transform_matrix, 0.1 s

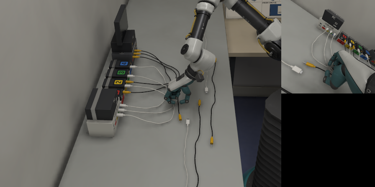R 452 -351 873, 9 11 -99, 76 -65 0, 7, tips 17 31 107, 18 63 108, 7 43 74, -10 41 66, -22 39 60. Base. Camera 1149 524 1815, -41 -68 -62, -82 57 -8
matrix: 0.643 0.761 0.086 0.452 0.754 -0.648 0.106 -0.351 0.136 -0.004 -0.991 0.873; gripper: 0.007; thumb: 0.017 0.031 0.107; index: 0.018 0.063 0.108; middle: 0.007 0.043 0.074; ring: -0.010 0.041 0.066; little: -0.022 0.039 0.060
base: 0.000 0.000 0.000

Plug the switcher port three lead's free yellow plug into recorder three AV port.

matrix: 0.643 0.761 0.083 0.452 0.754 -0.648 0.105 -0.351 0.134 -0.005 -0.991 0.873; index: 0.018 0.062 0.108; middle: 0.006 0.043 0.073; little: -0.021 0.039 0.060
base: -0.020 -0.025 0.090
